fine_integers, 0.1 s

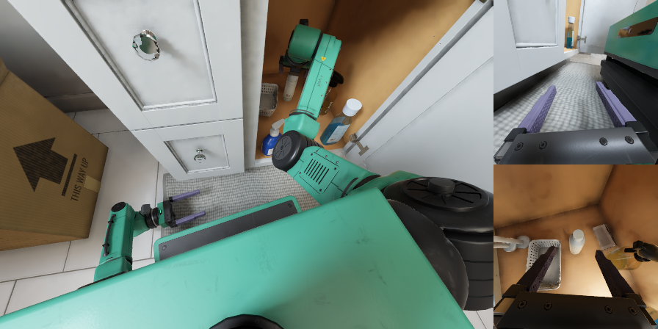R 639 -378 284, 50 -32 -80, -54 -84 0, 80. L 328 91 85, 4 -100 -7, -98 -6 20, 80. Camera 111 -19 742, 42 -14 -89, -31 -95 0
63865,-37765,28416,27139,-7913,8997,8000,32831,9131,8524,13811,-10833,10645,8000

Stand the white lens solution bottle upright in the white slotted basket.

65110,-38789,26145,27138,-7914,9003,8000,32827,9132,8509,13810,-10840,10650,8000
